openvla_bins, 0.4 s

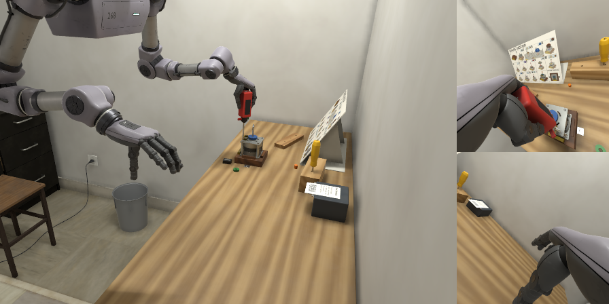R -173 43 794, 28 93 22, 94 -21 -28, 96, tips 15 -12 123, 26 105 124, 5 106 125, -16 106 122, -40 102 103. L 72 -196 1412, 0 93 37, -89 17 -42, 35, tips 15 -19 123, 22 -69 125, 5 -68 125, -12 -43 56, -28 -40 51. Base. Camera 658, 3 -91 -41

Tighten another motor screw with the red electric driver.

128 128 128 128 128 128 255 128 128 128 128 128 128 128 128 128 128 128 128 128 128 128 128 128 128 128 128 128 50 127 129 128 128 128 128 128 128 128 128 128 128 128 128 128 128 128 128
